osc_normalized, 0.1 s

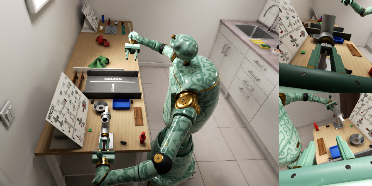R 426 -242 1122, -5 94 -34, 100 5 0, 50. L 490 353 940, 18 -98 -1, -98 -18 -9, 23. Base. Camera 318 942 1811, 1 -76 -65, -99 -9 8

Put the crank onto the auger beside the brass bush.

[0.000, 0.000, 0.000, 0.000, 0.000, 0.000, 0.09, 0.000, -0.010, 0.001, 0.000, 0.000, 0.000, 1.00, 0.000, 0.000, 0.000]
